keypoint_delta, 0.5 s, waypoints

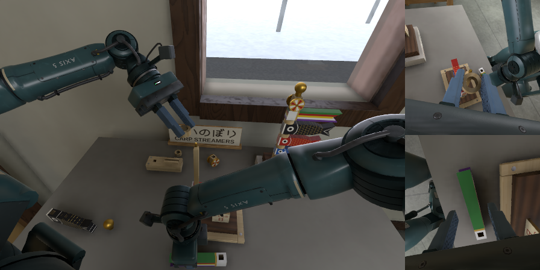R -29 522 182, 6 100 0, 1 0 100, 48. L -41 253 338, 62 66 -43, -57 0 -82, 27. Base. Camera 595, 0 63 78, 100 0 0

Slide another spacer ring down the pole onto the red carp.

R500500500 L527532484513500522482500478
